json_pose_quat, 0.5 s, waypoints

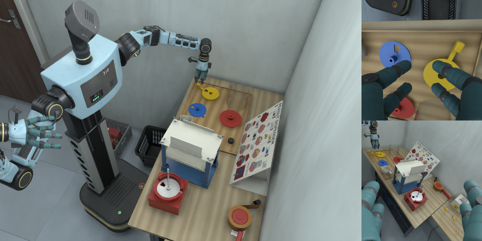R 247 -331 623, 51 75 -41, 85 -41 33, 112, tips 19 -66 131, 19 66 131, -19 66 131, -19 -66 131. L 277 595 147, 5 -20 -98, -25 94 -21, 28, tips 19 22 131, 19 -22 131, -19 -22 131, -19 23 131. Base. Camera 938 -624 1480, -34 52 -78, 83 56 2
{"right": {"position": [0.247, -0.331, 0.623], "rotation": [0.162, -0.658, -0.520, -0.519], "gripper": 0.112, "thumb": [0.019, -0.066, 0.131], "index": [0.019, 0.066, 0.131], "middle": [-0.019, 0.066, 0.131], "ring": [-0.019, -0.066, 0.131]}, "left": {"position": [0.277, 0.595, 0.147], "rotation": [0.011, -0.129, 0.986, -0.104], "gripper": 0.028, "thumb": [0.019, 0.022, 0.131], "index": [0.019, -0.022, 0.131], "middle": [-0.019, -0.022, 0.131], "ring": [-0.019, 0.023, 0.131]}, "base": [0.000, 0.000, 0.000]}

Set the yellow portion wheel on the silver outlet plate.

{"right": {"rotation": [0.163, -0.658, -0.520, -0.519]}, "left": {"position": [0.246, 0.652, 0.063], "rotation": [0.027, 0.036, 0.999, -0.003], "gripper": 0.027, "thumb": [0.019, 0.023, 0.131]}}
